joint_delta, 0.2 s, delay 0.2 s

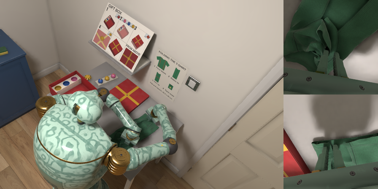R joints 89 37 -91 81 112 -76 79, 596 -167 803, 9 30 -95, -26 -92 -31, 14. L joints 98 -23 -106 80 -122 100 -99, 340 -157 811, 4 13 -99, 14 -98 -12, 14. Torso joints 241. Base. Camera -244 -407 2097, 59 24 -77, 55 -82 16

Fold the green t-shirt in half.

R518488477496503458534503 L481513517503495475481504 T501 B500500500
